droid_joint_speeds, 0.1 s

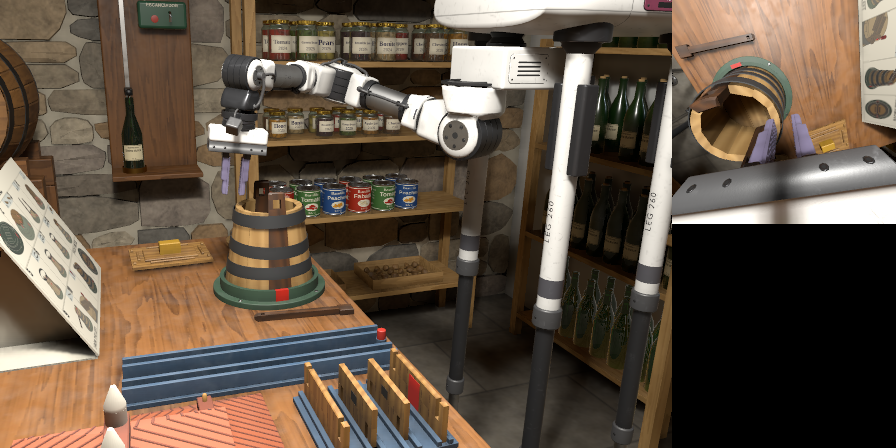R joints 64 103 -81 108 -80 90 -41, 728 -69 221, 11 -1 -99, 99 -7 11, 22. Torso joints 664. Base. Camera 935 1109 502, -33 -90 -29, -94 33 2

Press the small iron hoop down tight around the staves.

[0.13, 0.40, 0.20, -0.08, 0.38, 0.25, 1.34, 0.81, -0.001, 0.000, 0.000, 0.00]
